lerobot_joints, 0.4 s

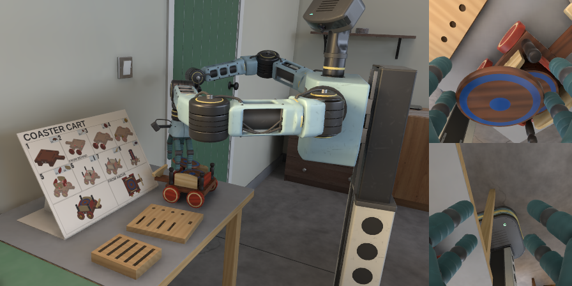R joints 111 35 -120 78 -70 77 -37, 561 -224 158, 1 -1 -100, -30 -95 0, 47, tips 19 -32 131, 19 32 131, -19 31 131, -19 -31 131. L joints 87 35 -86 97 -93 93 9, 483 116 150, 1 2 -100, 59 -81 -1, 86, tips 19 51 131, 19 -51 131, -19 -52 131, -19 52 131. Torso joints 679. Base. Camera 91 1117 533, 26 -92 -28, -96 -28 5
{"right_j1.pos": 110.5, "right_j2.pos": 35.5, "right_j3.pos": -119.5, "right_j4.pos": 77.9, "right_j5.pos": -70.5, "right_j6.pos": 77.0, "right_j7.pos": -36.6, "right_grip.pos": 42, "right_thumb_x.pos": 18.5, "right_thumb_y.pos": -31.6, "right_thumb_z.pos": 131.3, "right_index_x.pos": 18.6, "right_index_y.pos": 31.6, "right_index_z.pos": 131.4, "right_middle_x.pos": -18.6, "right_middle_y.pos": 31.0, "right_middle_z.pos": 130.8, "right_ring_x.pos": -18.6, "right_ring_y.pos": -31.5, "right_ring_z.pos": 131.2, "left_j1.pos": 87.2, "left_j2.pos": 34.6, "left_j3.pos": -85.7, "left_j4.pos": 97.3, "left_j5.pos": -93.3, "left_j6.pos": 93.4, "left_j7.pos": 8.8, "left_grip.pos": 77, "left_thumb_x.pos": 18.7, "left_thumb_y.pos": 51.1, "left_thumb_z.pos": 130.9, "left_index_x.pos": 18.6, "left_index_y.pos": -51.3, "left_index_z.pos": 131.2, "left_middle_x.pos": -18.6, "left_middle_y.pos": -52.1, "left_middle_z.pos": 131.0, "left_ring_x.pos": -18.6, "left_ring_y.pos": 51.6, "left_ring_z.pos": 131.0, "t1.pos": 679.2, "forward.pos": 0.0, "left.pos": 0.0, "turn_left.pos": 0.0}

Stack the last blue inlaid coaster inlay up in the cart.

{"right_j1.pos": 110.5, "right_j2.pos": 35.5, "right_j3.pos": -119.5, "right_j4.pos": 78.0, "right_j5.pos": -70.5, "right_j6.pos": 76.9, "right_j7.pos": -36.6, "right_grip.pos": 42, "right_thumb_x.pos": 18.5, "right_thumb_y.pos": -31.5, "right_thumb_z.pos": 131.4, "right_index_x.pos": 18.6, "right_index_y.pos": 31.5, "right_index_z.pos": 131.5, "right_middle_x.pos": -18.6, "right_middle_y.pos": 30.8, "right_middle_z.pos": 130.9, "right_ring_x.pos": -18.6, "right_ring_y.pos": -31.4, "right_ring_z.pos": 131.2, "left_j1.pos": 85.9, "left_j2.pos": 25.5, "left_j3.pos": -85.7, "left_j4.pos": 92.3, "left_j5.pos": -93.9, "left_j6.pos": 92.7, "left_j7.pos": 20.8, "left_grip.pos": 77, "left_thumb_x.pos": 18.7, "left_thumb_y.pos": 51.3, "left_thumb_z.pos": 130.9, "left_index_x.pos": 18.6, "left_index_y.pos": -51.7, "left_index_z.pos": 131.2, "left_middle_x.pos": -18.6, "left_middle_y.pos": -47.6, "left_middle_z.pos": 131.5, "left_ring_x.pos": -18.6, "left_ring_y.pos": 47.6, "left_ring_z.pos": 131.2, "t1.pos": 679.6, "forward.pos": 0.0, "left.pos": -0.1, "turn_left.pos": 0.0}
